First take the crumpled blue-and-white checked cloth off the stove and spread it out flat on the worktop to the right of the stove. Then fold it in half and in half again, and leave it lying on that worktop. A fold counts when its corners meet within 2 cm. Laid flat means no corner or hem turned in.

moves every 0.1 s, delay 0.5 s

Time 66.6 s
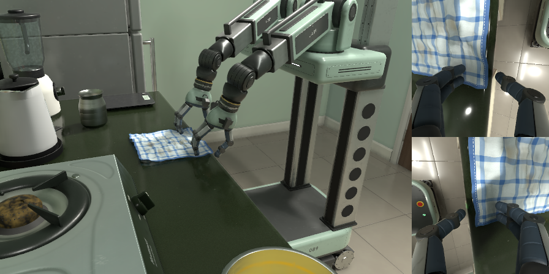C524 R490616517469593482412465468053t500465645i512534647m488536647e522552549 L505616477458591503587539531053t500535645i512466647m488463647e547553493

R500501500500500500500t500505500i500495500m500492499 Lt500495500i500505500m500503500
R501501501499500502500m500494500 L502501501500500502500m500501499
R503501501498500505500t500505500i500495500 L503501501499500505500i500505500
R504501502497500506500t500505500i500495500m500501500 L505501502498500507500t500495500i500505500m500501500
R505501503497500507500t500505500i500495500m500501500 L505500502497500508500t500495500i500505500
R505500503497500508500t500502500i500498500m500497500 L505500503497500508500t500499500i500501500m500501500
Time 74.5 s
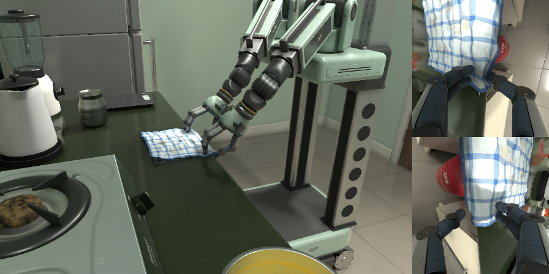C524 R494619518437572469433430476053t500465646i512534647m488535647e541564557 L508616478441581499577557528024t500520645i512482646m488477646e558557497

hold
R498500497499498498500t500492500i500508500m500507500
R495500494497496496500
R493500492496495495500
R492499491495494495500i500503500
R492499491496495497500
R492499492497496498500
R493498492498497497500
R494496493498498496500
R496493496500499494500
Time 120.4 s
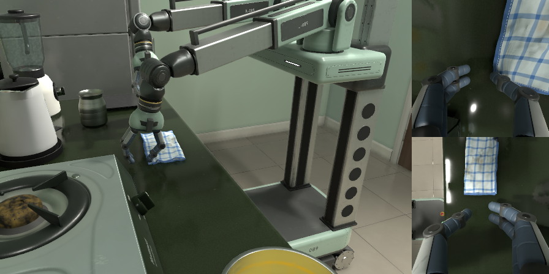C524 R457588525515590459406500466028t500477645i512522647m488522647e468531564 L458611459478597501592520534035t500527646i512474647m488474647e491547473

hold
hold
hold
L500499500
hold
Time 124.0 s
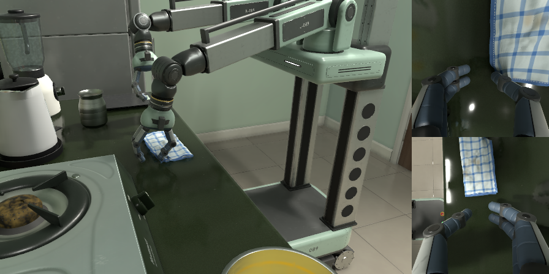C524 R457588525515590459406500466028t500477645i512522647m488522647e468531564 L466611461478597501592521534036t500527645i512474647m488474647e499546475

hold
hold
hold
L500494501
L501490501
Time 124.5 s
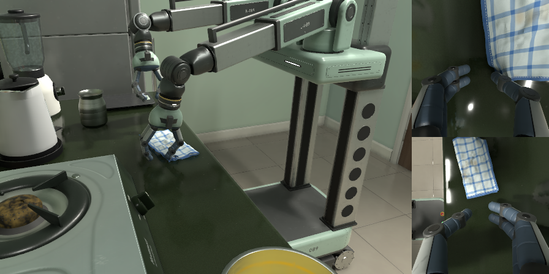C524 R457588525515590459406500466028t500477645i512522647m488522647e468531564 L471611462478597501592521534036t500527645i512474647m488474647e504546476

L502485500
L503484500
L505481499500500499500
L507479499500500498500
L511474498501500497500
L514470498501500496500
L515469498501500496500
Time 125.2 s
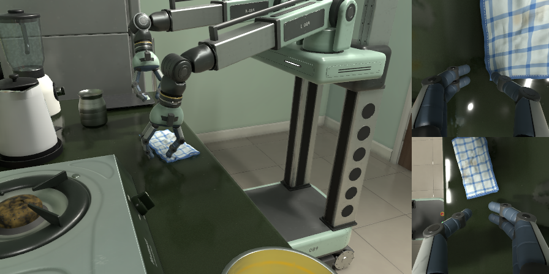C524 R457588525515590459406500466028t500477645i512522647m488522647e468531564 L471608462478597501592521534036t500527645i512474647m488474647e504544477

L513473498501500496500
L509481499501500497500
hold
hold
hold
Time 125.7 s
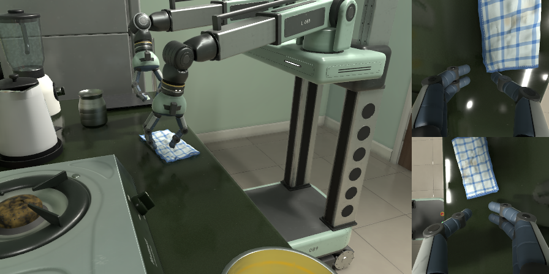C524 R457588525515590459406500466028t500477645i512522647m488522647e468531564 L475599461481598502592517534036t500527645i512474647m488474647e506535476

hold
L499506504500495496500t500495500i500505500m500505500
L498514508501489493500t500490500
L497521511501483489500t500495500i500505500m500505500
L497524513501481488500t500495500i500505500m500505500
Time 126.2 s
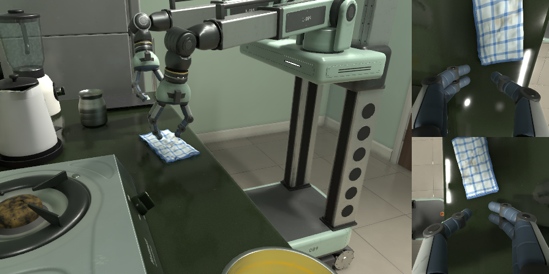C524 R457588525515590459406500466028t500477645i512522647m488522647e468531564 L478593461484599503593514534036t500527645i512474647m488474647e507531475

L498523512500481488500t500497500i500505500m500505500
L498521510500483489500t500497499i500502499m500502499
L499520507500488492500t500498500i500502500m500503500
L499521505t500497499i500503499m500503499
L500522504t500501500i500499500m500499500
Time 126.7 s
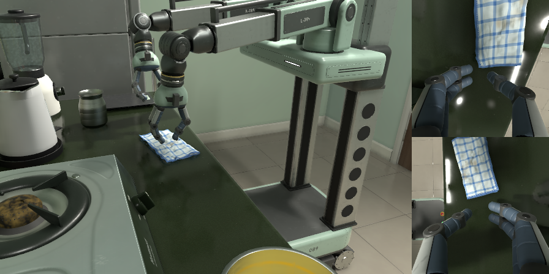C524 R457588525515590459406500466028t500477645i512522647m488522647e468531564 L477599463493600502588505547024t500521645i512480647m488479647e502535477

L500520502t500497499i500502499m500502499
L500515501t500502501i500499501m500499501
Lt500497500i500502500m500503500
Lt500494498i500505499m500505499
Lt500501500i500500501m500500501
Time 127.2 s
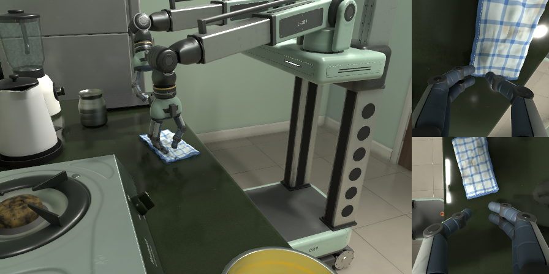C524 R457588525515590459406500466028t500477645i512522647m488522647e468531564 L477608466503600502580497560016t500517645i512484646m488484646e496542479

Li500499501m500498501
Lm500497501
Lt500502501i500499500
hold
L501501501499500501500
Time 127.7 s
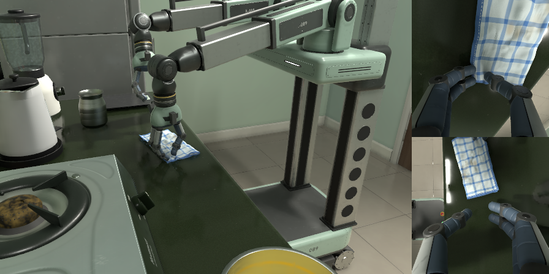C524 R457588525515590459406500466028t500477645i512522647m488522647e468531564 L477612466503600502580497560010t500513644i512486646m488486646e495546479

L501504501499500502500
L501505501
L500505500
L500504500
hold
hold
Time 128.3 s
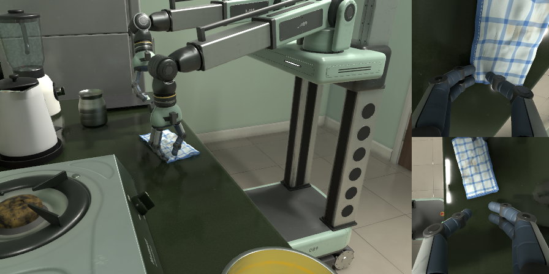C524 R457588525515590459406500466028t500477645i512522647m488522647e468531564 L477612466502600501580497560017t500518645i512484647m488483647e496546480

L500503501500500500500t500495500i500504500m500504500
L501503501
L502502502i500504500m500504500
L503502503t500496500i500504500m500504500
L504502503t500496500i500504500m500504500
L504502503
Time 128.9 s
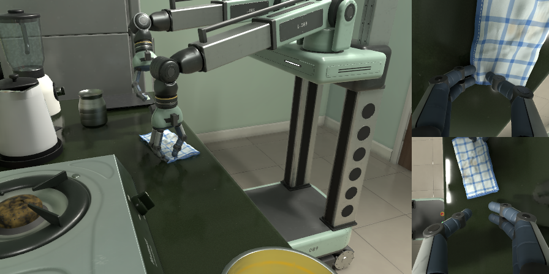C524 R457588525515590459406500466028t500477645i512522647m488522647e468531564 L477613466501600501580499560015t500517645i512485646m488485646e497547480

L504502503t500496500i500504500m500504500
L504502503t500497501i500504501m500504501
L504502503t500497501m500504501
L503502503t500497500i500504500m500504500
Lt500495500i500506500m500506500
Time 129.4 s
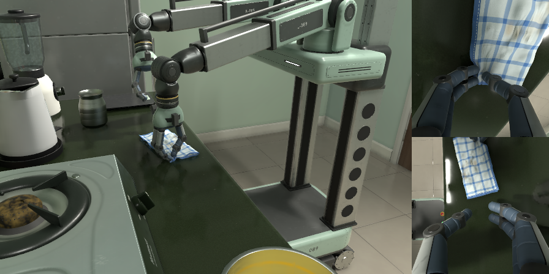C524 R457588525515590459406500466028t500477645i512522647m488522647e468531564 L478613467501600501580499560002t500510645i512490646m488490646e498547481

L502503502
Lt500498499i500502499m500503499
Lt500493497i500507497m500506497
Lt500489495i500509496m500509496
Lt500488495i500511496m500510496
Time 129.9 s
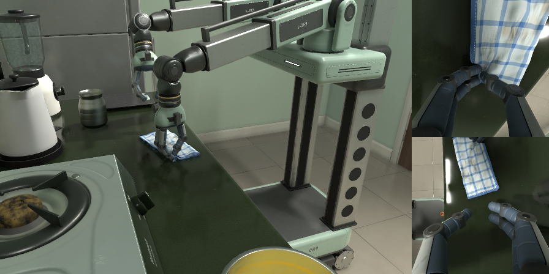C524 R457588525515590459406500466028t500477645i512522647m488522647e468531564 L479613468500600501580499560000t500507646i512493647m488493647e499547482

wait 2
L500499500
L500498501
L501495501
L501492502
L502489502
L502489502
hold
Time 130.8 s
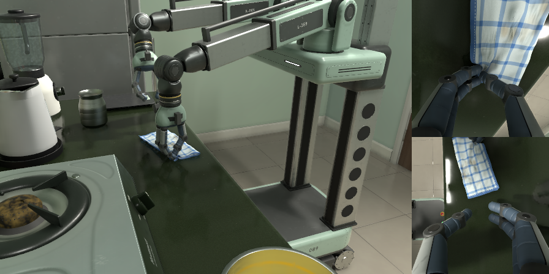C524 R457588525515590459406500466028t500477645i512522647m488522647e468531564 L479612468501600501580499560000t500507646i512494648m488495647e499546482

L501495501
hold
hold
hold
hold
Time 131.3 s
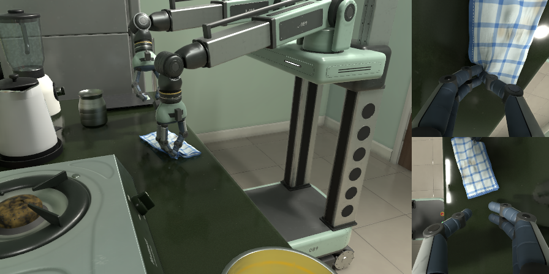C524 R457588525515590459406500466028t500477645i512522647m488522647e468531564 L480609469501600501580499560000t500506646i512494648m488496647e500544482

hold
L499503500
L499506499
L498509499
L498509499
L499507499
L500505500
L500503500
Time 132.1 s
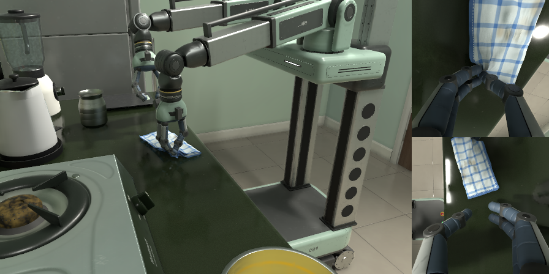C524 R457588525515590459406500466028t500477645i512522647m488522647e468531564 L480610469501600501580499560000t500506646i512494648m488496647e499544482

hold
hold
L499501500t500490495i500508496m500507497
L498501499t500498497i500501497m500500498
L497501498t500506499i500494499m500492499
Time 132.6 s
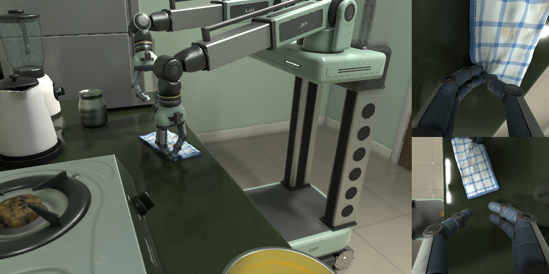C524 R457588525515590459406500466028t500477645i512522647m488522647e468531564 L479612468501600501580499560000t500506646i512495648m488496647e499546482

L497501498t500509499i500491499m500490499
L497500498t500510500i500490500m500489500
L498500498t500509501i500494501m500494501
L498500498t500507501i500496501
L498500499t500505501
Li500498500
Lt500499500i500501500m500501500
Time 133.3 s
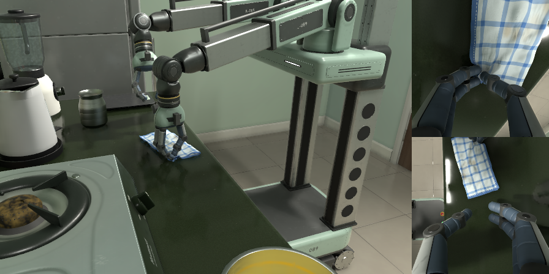C524 R457588525515590459406500466028t500477645i512522647m488522647e468531564 L478613468501600501580499560005t500511645i512489646m488489646e498547481

Lt500494499i500504499m500504499
Lt500491497i500507498m500506498
Lt500492497
Lt500495499
Lt500500501i500501500m500501500
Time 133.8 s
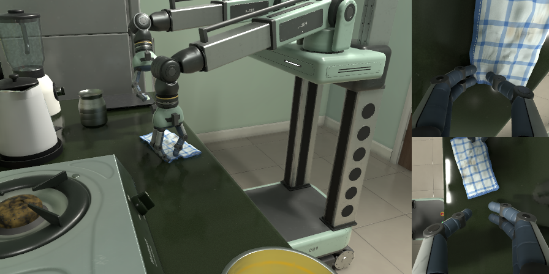C524 R457588525515590459406500466028t500477645i512522647m488522647e468531564 L477613467501600501580499560016t500518645i512485646m488485646e497547480

Lt500502502i500499501m500499501
hold
Lt500502501
Lt500502501m500499501
hold
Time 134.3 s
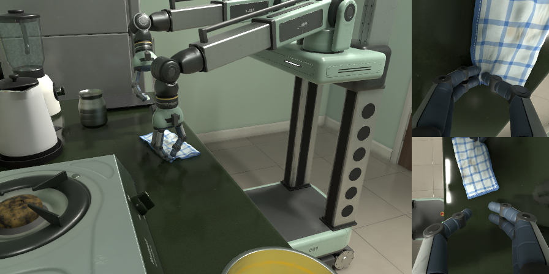C524 R457588525515590459406500466028t500477645i512522647m488522647e468531564 L477613467501600501580499560002t500510644i512491645m488491645e497547481

L500500500t500502501
hold
L500501500
Lt500502501
hold
Li500499501
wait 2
L501501501t500499500i500502500m500501500
L502501501t500495498i500505498m500504498
L502502502t500492496i500508497m500507497
L503502502t500492497
L502501502
L502500502
L502501502m500503499
hold
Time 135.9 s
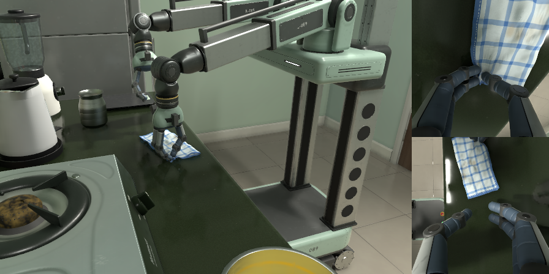C524 R457588525515590459406500466028t500477645i512522647m488522647e468531564 L478613467501600501580499560000t500508643i512493645m488493645e497547481

L501502501i500505498m500504499
hold
hold
L500498500
L500496500
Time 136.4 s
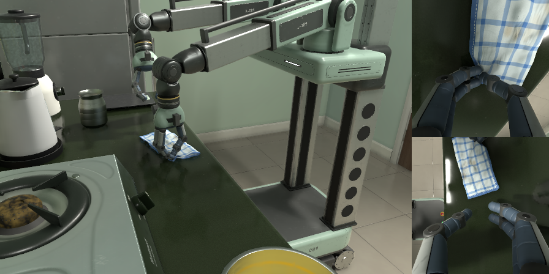C524 R457588525515590459406500466028t500477645i512522647m488522647e468531564 L478613468501600501580499560000t500506643i512494645m488494644e498547481

L500493500
L500491501t500495498
L500492501i500506498
hold
hold
Lm500504499
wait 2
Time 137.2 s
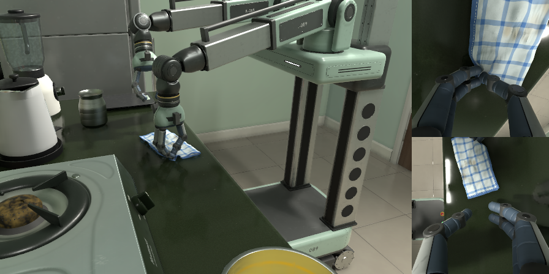C524 R457588525515590459406500466028t500477645i512522647m488522647e468531564 L478612468501600501580499560000t500507643i512494645m488495645e498546481

L500495500t500494498
L500491500i500506498
L501487500
L501486500m500504498
L500489500t500494497i500507497m500505498
hold
L500497501
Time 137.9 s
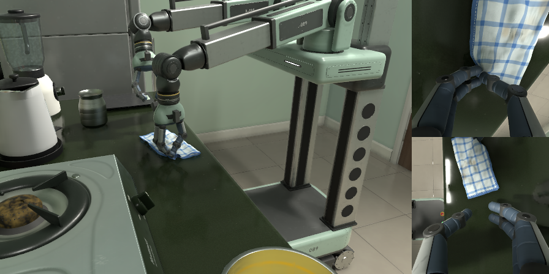C524 R457588525515590459406500466028t500477645i512522647m488522647e468531564 L478610468501600501580499560000t500507643i512494646m488495645e498545481

hold
hold
L500504500
L499508500
L499513499
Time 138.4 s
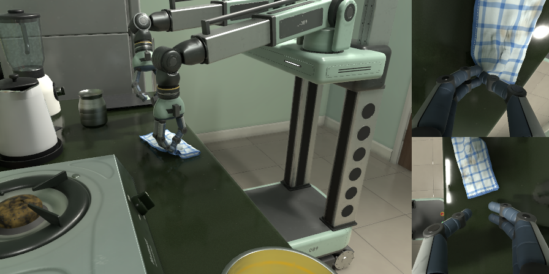C524 R457588525515590459406500466028t500477645i512522647m488522647e468531564 L478607468501600501580499560000t500507644i512494646m488496645e498542481

L498513499
L498512499
L498510499
L499507499
L500505500
hold
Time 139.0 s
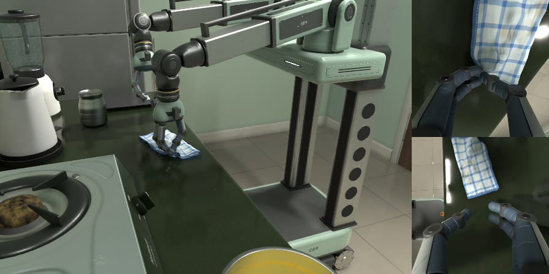C524 R457588525515590459406500466028t500477645i512522647m488522647e468531564 L478610467501600501580499560000t500507644i512494646m488496645e498544481

hold
hold
L499501500t500495498i500505498m500503499
L499501499t500502500i500498499m500496500
L498501498t500510501i500491500m500489501
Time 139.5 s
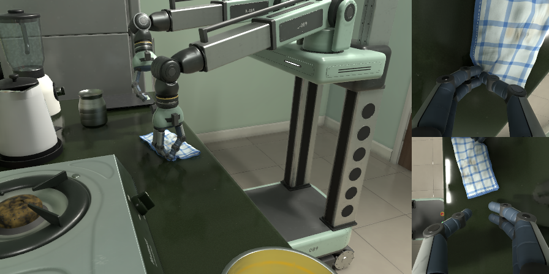C524 R457588525515590459406500466028t500477645i512522647m488522647e468531564 L478613467501600501580499560000t500507643i512494646m488496645e497547481

L497501498t500512502i500488501m500487502
L496500498t500513502m500486502
L497501498t500511503i500491502m500489502
L497501498t500509502i500493501m500491501
L497501498t500507502
L497502498
L497502498t500503501i500498501m500497501
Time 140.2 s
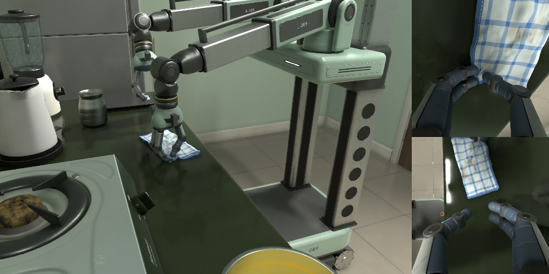C524 R457588525515590459406500466028t500477645i512522647m488522647e468531564 L477613466501600501580499560012t500515644i512485646m488486646e496547480

Lt500492498i500506499m500506499
Lt500483494i500512496m500514496
Lt500475489i500518493m500521493
Lt500483492i500513495m500515494
Lt500495499i500505499m500506499
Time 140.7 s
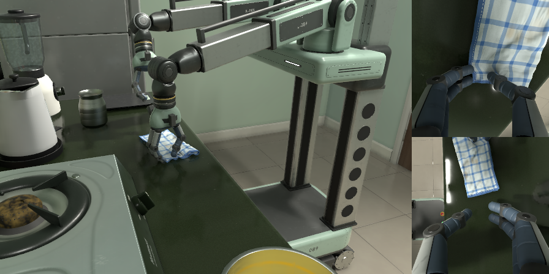C524 R457588525515590459406500466028t500477645i512522647m488522647e468531564 L476613466501600501580499560025t500521645i512481646m488478647e495547479

Lt500501502i500501501m500501501
Lt500503503i500499502m500499502
Lt500504503
Li500498501m500498501
Lt500503502i500498502m500498501
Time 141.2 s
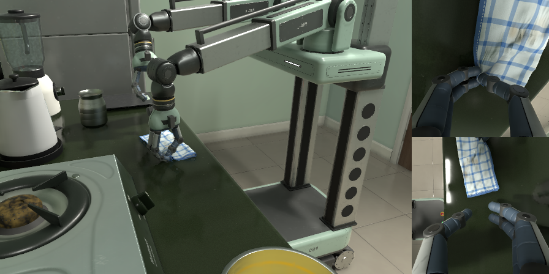C524 R457588525515590459406500466028t500477645i512522647m488522647e468531564 L475614465501600501580499560000t500505640i512492643m488492643e495548479

Lt500504502
Li500498501m500498501
Li500498501
hold
Lt500503502
Li500498501
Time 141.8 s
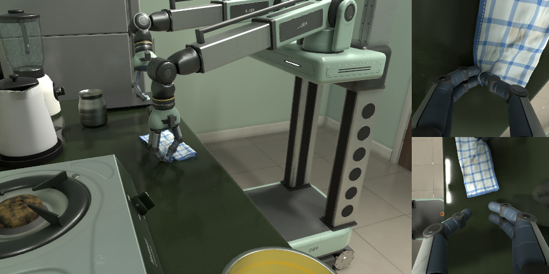C524 R457588525515590459406500466028t500477645i512522647m488522647e468531564 L475613465501600501580499560000t500508643i512491645m488490645e495547479

L500500500t500506502i500495501m500497501
L499500499t500510502i500491501m500493501
L498499498t500513502i500488501m500490501
L497499498t500512501i500489501
L497500498t500511501i500491501
L497500498t500508501
L496500498t500506501i500495501
L496500497
L496499497i500500499
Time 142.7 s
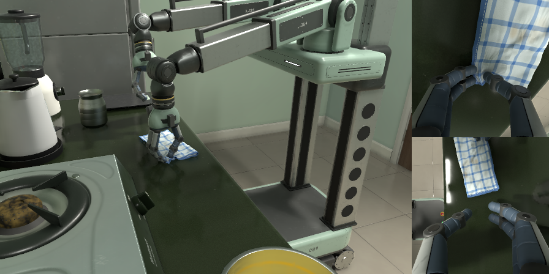C524 R457588525515590459406500466028t500477645i512522647m488522647e468531564 L475613465501600501580499560018t500517645i512483646m488482647e494547478

L497497498i500502499
L498494499t500499500
L499492500
L500490500t500497500
L500491500t500497500
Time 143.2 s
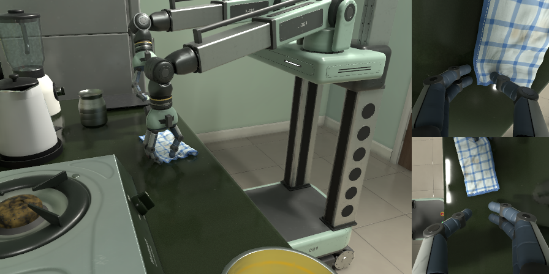C524 R457588525515590459406500466028t500477645i512522647m488522647e468531564 L473613464501600501580499560032t500526646i512475647m488479647e493547477

L500493500
hold
hold
hold
hold
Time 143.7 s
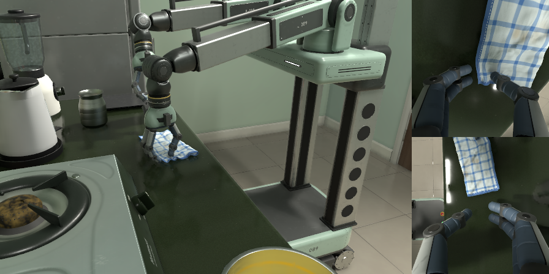C524 R457588525515590459406500466028t500477645i512522647m488522647e468531564 L473611463501600501580499560030t500525646i512477646m488479647e493545477

Lt500494500i500504501m500506500
hold
Lt500494499i500504500m500506499
Lt500495500i500506500m500504500
Lt500496499i500503499m500503499
Lt500488496i500509497m500509497
